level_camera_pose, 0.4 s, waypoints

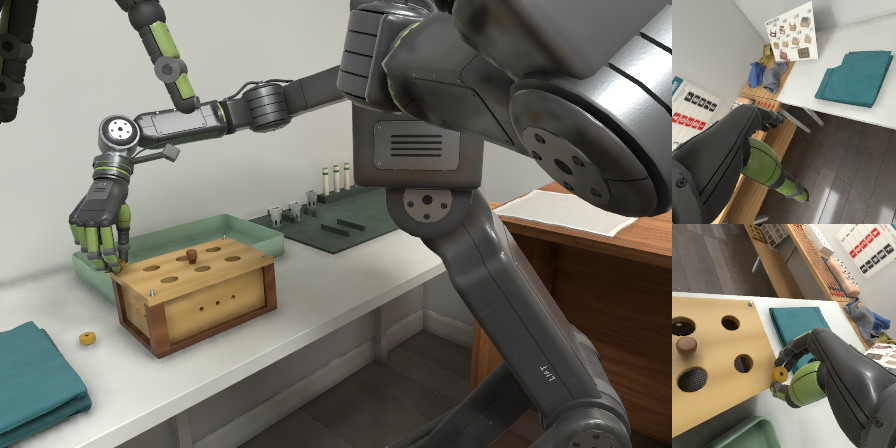R -384 309 775, 1 100 -1, -8 -1 -100, 20, tips 16 28 124, 24 63 125, 6 63 125, -10 40 66, -21 39 60. L -160 18 330, 1 100 0, 99 -1 12, 96, tips 15 12 123, 21 -106 124, 4 -106 125, -13 -107 122, -28 -104 102. Base. Camera 1192, -1 31 95, 100 3 0
R404577444501600499492499400020t500500500i500500500m500500500r500500500l500500500 L460504333501600500599499512096t500500500i500500500m500500500r500500500l500500500 B500500500

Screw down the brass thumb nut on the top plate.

R404577444501600500446500416003t501512497i499494498m500494497r500500496l501500496
